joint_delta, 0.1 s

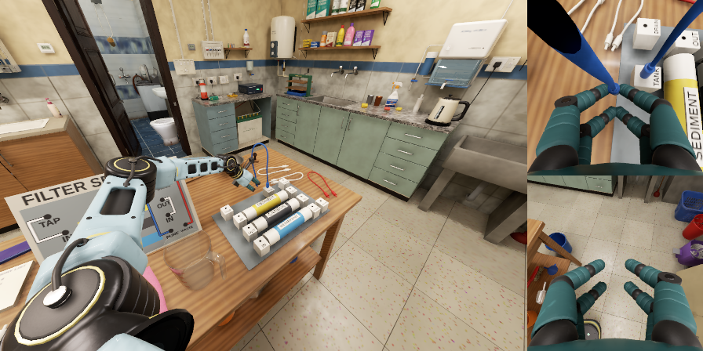R joints 47 62 -10 112 62 -96 114, 539 -379 312, 67 -1 -74, -1 -100 0, 26, tips 18 -21 131, 19 21 131, -19 21 131, -19 -20 131. L joints 94 68 -115 70 -70 34 -107, 621 484 64, 60 -11 -79, -17 -98 0, 9, tips 19 11 130, 19 -14 130, -19 -4 130, -19 6 130. Torso joints 653. Base. Head 37 34. Camera 125 54 571, 66 50 -57, 60 -80 0

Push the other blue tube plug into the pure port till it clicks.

R500500500500500500500500i500500500m500500500r500499500 L613583469666293553753491t500486493i500523488m500523485r500477486 B500500500 E499500
